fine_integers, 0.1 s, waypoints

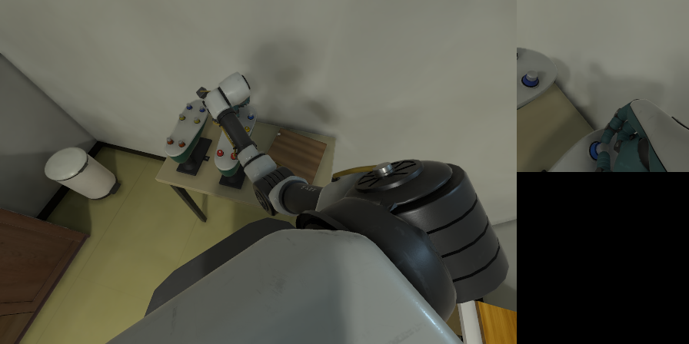R 587 -288 189, 0 1 -100, 86 -51 0, 2, tips 14 34 106, 18 58 108, 7 44 68, -10 40 60, -21 40 54. Base. Head -33 61. Camera 47 -39 785, 40 -26 -88, -54 -84 0
58727,-28784,18909,-27227,-15594,-64,174,1395,3411,10623,1826,5809,10812,660,4361,6771,-976,4029,6014,-2135,3990,5441,0,0,0,-5756,10668

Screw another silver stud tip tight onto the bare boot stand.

58560,-28675,18909,-29736,-10123,59,64,2095,5611,9223,2337,3828,9423,660,4361,6471,-976,4129,5714,-2135,4090,5241,-20,-2,5,-5718,10656
